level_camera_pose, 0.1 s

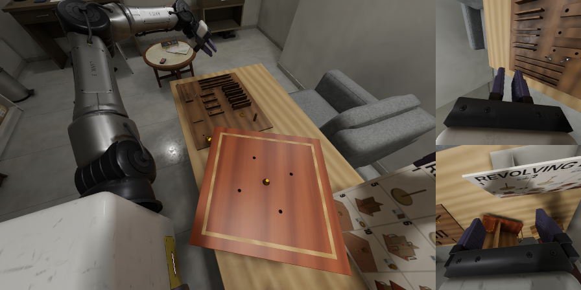R 440 275 87, 0 100 0, 33 0 -95, 94. L -27 351 726, 68 73 7, -72 68 -9, 17. Base. Head 71 58. Camera 575, 0 85 53, 100 0 0
R610569272500600500533500405094 L493588432568573507428568491017 B500500500 E500500

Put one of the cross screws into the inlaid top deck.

L479593437552585505415552500017
